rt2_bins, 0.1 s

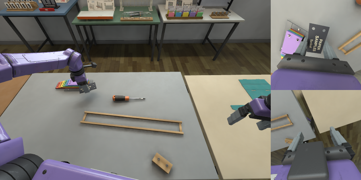R 379 -360 1019, 0 0 -100, 0 -100 0, 94. L 522 396 889, -1 0 -100, -84 -55 1, 54. Base. Camera 124 14 1448, 61 12 -79, 19 -98 0

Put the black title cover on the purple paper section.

0 128 128 128 128 128 128 0 136 146 127 130 127 111 136 128 128 128
